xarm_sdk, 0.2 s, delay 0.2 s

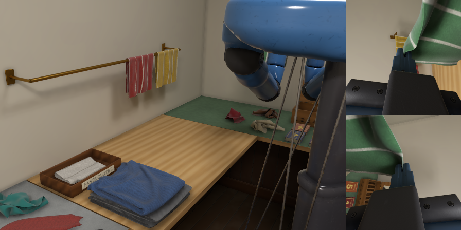R 601 -326 649, 94 -1 -33, 33 -1 94, 2. L 603 -144 649, 94 -1 -33, -33 1 -94, 3. Base. Camera -796 710 769, 90 -28 -33, -30 -96 2
right.set_servo_cartesian([601.3, -325.7, 648.7, 109.5, -0.6, 89.4])
right.set_gripper_position(21)
left.set_servo_cartesian([603.1, -143.9, 649.1, -109.5, 0.3, -90.9])
left.set_gripper_position(24)
base.move(0.0, 0.0, 0.0)

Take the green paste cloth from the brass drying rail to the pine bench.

right.set_servo_cartesian([609.3, -299.0, 600.8, 113.1, -1.1, 82.6])
right.set_gripper_position(0)
left.set_servo_cartesian([634.2, -119.1, 600.9, -113.1, 0.6, -97.8])
left.set_gripper_position(0)
base.move(0.2, 0.3, 0.0)
